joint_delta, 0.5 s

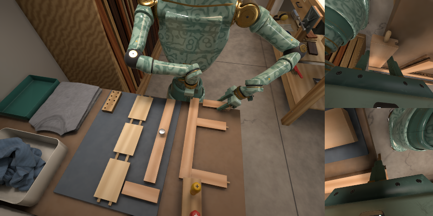R joints 77 5 -101 101 97 -99 39, 337 44 816, 0 -1 -100, -100 -2 0, 0. L joints 17 65 -38 121 100 -67 -35, 339 221 819, 3 -56 -83, 100 4 1, 50. Torso joints 316. Base. Camera 968 73 1569, -57 -17 -80, -25 97 -3

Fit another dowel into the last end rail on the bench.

R499489500490502499501500 L511482490507481489528490 B500500500
